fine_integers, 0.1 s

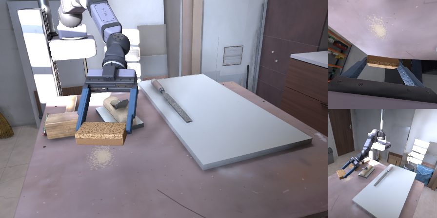R 123 -744 111, -29 -77 -57, 94 -35 0, 109. Camera 106 -1276 402, 27 86 -43, 95 -31 -1
12303,-74370,11123,19703,13695,-10268,10875

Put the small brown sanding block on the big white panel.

17996,-73536,11128,18819,14548,-9679,9500
